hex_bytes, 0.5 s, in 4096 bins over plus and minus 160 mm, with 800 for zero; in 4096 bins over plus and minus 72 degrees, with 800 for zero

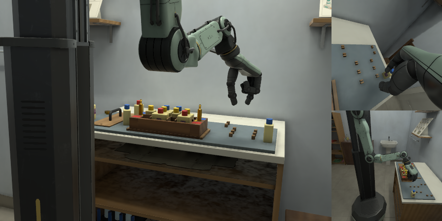R 267 173 1119, -1 100 0, 94 1 35, 19, tips 20 30 148, 20 83 149, 8 53 89, -14 49 80. Base. Camera 327, 1 19 98, 100 -3 0

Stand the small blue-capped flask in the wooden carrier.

5ABBCC9098018026BFD5C800800800800800800800800800800800800800800800
